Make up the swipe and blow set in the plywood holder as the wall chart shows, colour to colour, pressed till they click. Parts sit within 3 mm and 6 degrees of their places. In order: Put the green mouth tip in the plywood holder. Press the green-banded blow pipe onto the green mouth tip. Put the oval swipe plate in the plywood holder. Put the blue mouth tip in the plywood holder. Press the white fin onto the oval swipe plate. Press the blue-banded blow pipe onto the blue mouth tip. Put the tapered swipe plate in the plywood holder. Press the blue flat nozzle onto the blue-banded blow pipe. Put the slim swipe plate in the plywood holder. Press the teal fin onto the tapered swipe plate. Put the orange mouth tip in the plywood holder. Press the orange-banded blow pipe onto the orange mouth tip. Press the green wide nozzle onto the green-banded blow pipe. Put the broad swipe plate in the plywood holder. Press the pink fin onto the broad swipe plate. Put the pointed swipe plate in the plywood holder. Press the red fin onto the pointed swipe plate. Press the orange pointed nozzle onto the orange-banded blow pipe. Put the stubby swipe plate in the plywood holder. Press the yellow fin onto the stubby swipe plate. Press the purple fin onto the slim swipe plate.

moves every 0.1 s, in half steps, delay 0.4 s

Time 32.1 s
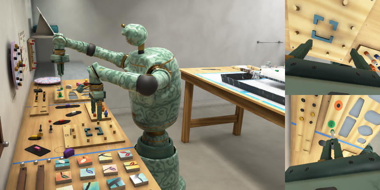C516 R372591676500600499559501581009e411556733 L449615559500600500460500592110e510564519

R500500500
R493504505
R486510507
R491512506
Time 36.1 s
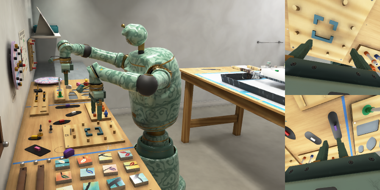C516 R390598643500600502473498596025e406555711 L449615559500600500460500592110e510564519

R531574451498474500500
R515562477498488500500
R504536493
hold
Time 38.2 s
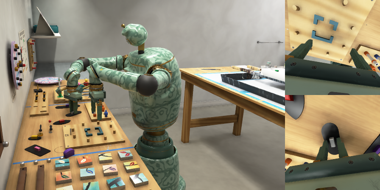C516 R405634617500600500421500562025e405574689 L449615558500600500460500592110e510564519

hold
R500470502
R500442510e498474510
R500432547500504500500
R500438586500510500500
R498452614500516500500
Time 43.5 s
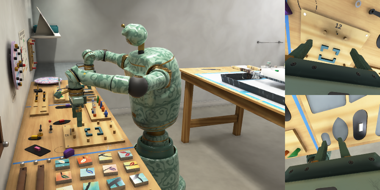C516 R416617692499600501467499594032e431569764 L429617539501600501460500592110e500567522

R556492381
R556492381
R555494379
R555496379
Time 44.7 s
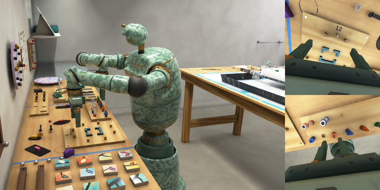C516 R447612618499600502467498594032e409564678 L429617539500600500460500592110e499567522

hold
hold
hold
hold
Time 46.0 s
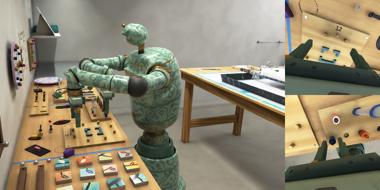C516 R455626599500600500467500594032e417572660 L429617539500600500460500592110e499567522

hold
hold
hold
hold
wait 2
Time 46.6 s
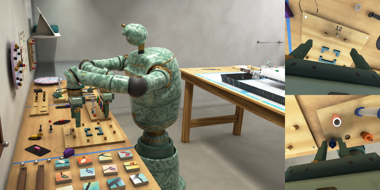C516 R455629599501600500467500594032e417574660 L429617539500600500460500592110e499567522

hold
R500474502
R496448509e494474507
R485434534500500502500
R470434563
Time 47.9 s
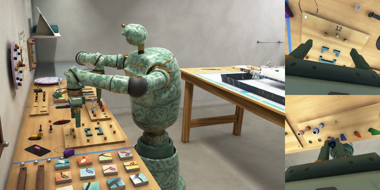C516 R442612623500600498467501594018e406564686 L429617539500600500460500592110e499567522

R418500607
R416502607503500503500
R414502604
R411504602
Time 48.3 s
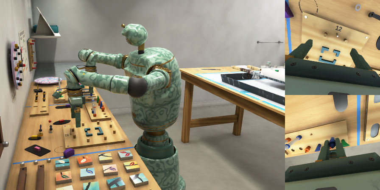C516 R424611650500600499467501594018e405563716 L429617539500600500460500592110e499567522

R407506599
R405506598
R404508596
R402510594
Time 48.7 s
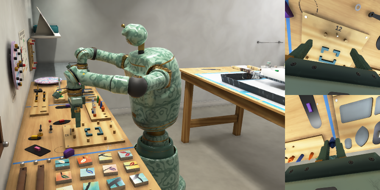C516 R406611672500600499467501594018e414564742 L429617539500600500460500592110e499567522

R401510591
R399512589
R398516585
R401520579
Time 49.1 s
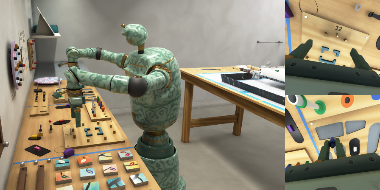C516 R386613693500600499467501594018e422565754 L429617539500600500460500592110e499567522

R421524563
R446528544 L502500500
R473518523
R490506508502500500500
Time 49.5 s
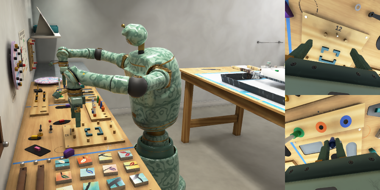C516 R365616711500600499467502594018e422566755 L429617539500600500460500592110e499567522

hold
hold
R500506500
R500512498
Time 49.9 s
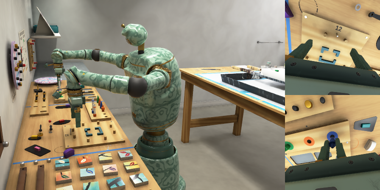C516 R355620719500600499467501594018e419567751 L429617539500600500460500592110e499567522

R500514498
R500512498
R500512500
R502514500
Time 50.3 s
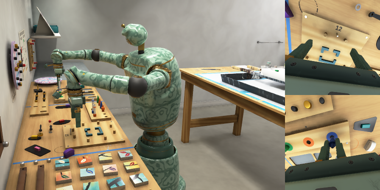C516 R355621719500600500467500594018e419567751 L429617539500600500460500592110e499567522

R502516500
R500514500
R500512500
R502508500
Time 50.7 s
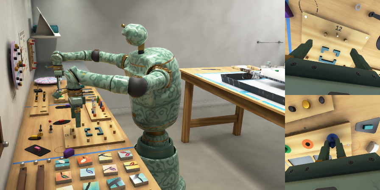C516 R354624718500600500467500595018e419569751 L429617539500600500460500592110e499567522

R502504500
hold
hold
R502502500
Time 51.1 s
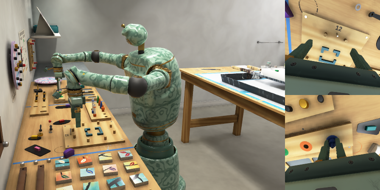C516 R354627718500600500467500595018e419570751 L429617539500600500460500592110e499567522

R502500500500500500513
R500498500
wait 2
R502494500
R502468502
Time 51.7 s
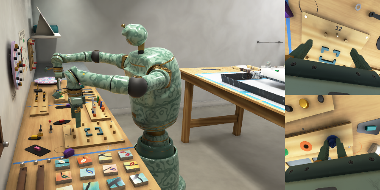C516 R354627718500600500467500594031e419570751 L429617539500600500460500592110e499567522

R502442509500504500500
R508442547500520500500
R516458587500538498500
R519480612500556498500
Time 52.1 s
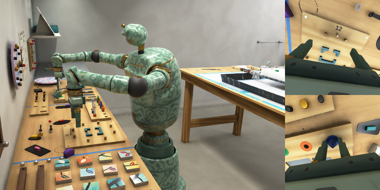C516 R354627718500600500467500595031e419570751 L429617539500600500460500592110e499567522

R520496617500566500500
R520508615500566500500
R518516606500558500500
R514526579502538500500
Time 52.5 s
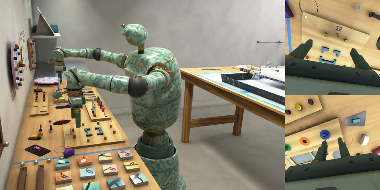C516 R356616728500600500481500598031e423566755 L429617539500600500460500592110e499567522

R508530547502518500500
R504520521500506500500
R503506507500502500500
R502500500
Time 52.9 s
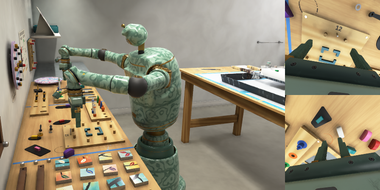C516 R360617752500600499528501596031e431569764 L429617539500600500460500592110e499567522

hold
hold
hold
hold
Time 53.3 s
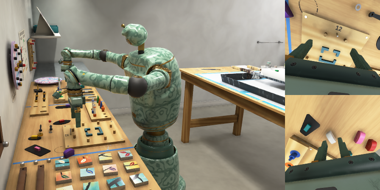C516 R361622759500600500537500593031e433570765 L429617539500600500460500592110e499567522

R500500498
hold
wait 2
R503500497500476500500
R504506493500456500500
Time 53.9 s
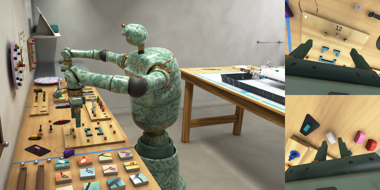C516 R361622758500600500537500593031e433570765 L429617539500600500460500592110e499567522

R504520493500460500500
R503534495500474500500
R502544498500488500500
R502546500
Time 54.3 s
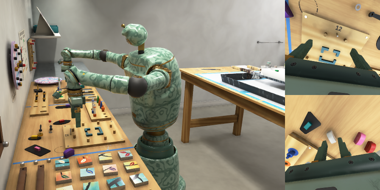C516 R361622758500600500525500597031e433570765 L429617539500600500460500592110e499567522

R502534500
R500518500500500500469
hold
hold
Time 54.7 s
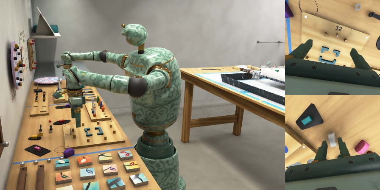C516 R362630757500600500509500600031e433572766 L429617539500600500460500592110e499567522

R502500500
hold
hold
R502476500
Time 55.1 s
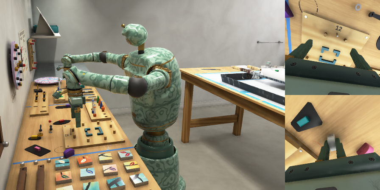C516 R362634757500600500509500600018e433573765 L429617539500600500460500592110e499567522

R505450497
R522430482500496500500
R544422466500492500500
R568434449500486500500
R585456436500480500500
R593478430500474498500
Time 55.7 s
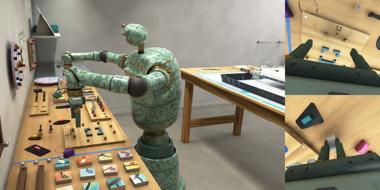C516 R363627756500600500509500600018e433572766 L429617539500600500460500592110e499567522

R595492426498472498500
R596506426498472498500
R596514426498472498500
R591524429498474498500e523512509 Le502500500
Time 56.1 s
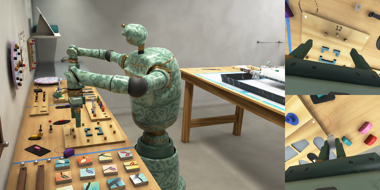C516 R377615744499600501497499600018e442571772 L429617539500600500460500592110e499567522

R583532436498480498500e515514507
R561538452498488498500
R539540471498494498500
R519526488
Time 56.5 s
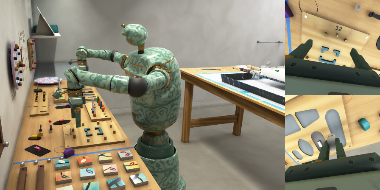C516 R397617729499600501476499597018e450573776 L429617539500600500460500592110e499567522

hold
R502500498
hold
R498500498
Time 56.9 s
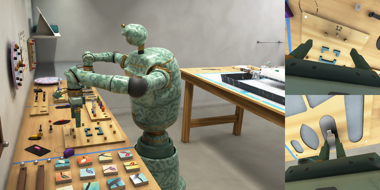C516 R408624720500600500469500595018e452575777 L429617539500600500460500592110e499567522

R485502493
R472504486
R478508489
R493510496
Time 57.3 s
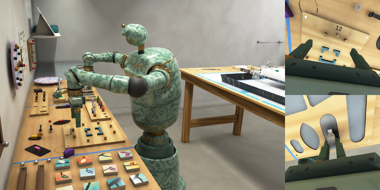C516 R409625720500600500468500595018e452575777 L429617539500600500460500592110e499567522

R500512500
R502516500
R500520500
R500524500
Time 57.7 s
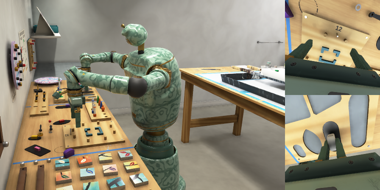C516 R404627717500600500468500595018e448574775 L429617539500600500460500592110e499567522

R502526500
R502526500
R500518500
R502508500
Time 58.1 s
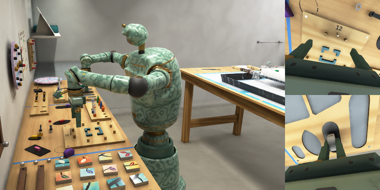C516 R404627718500600501468499595018e447573775 L429617539500600500460500592110e499567522

hold
hold
R502502500
R502498500500498498513
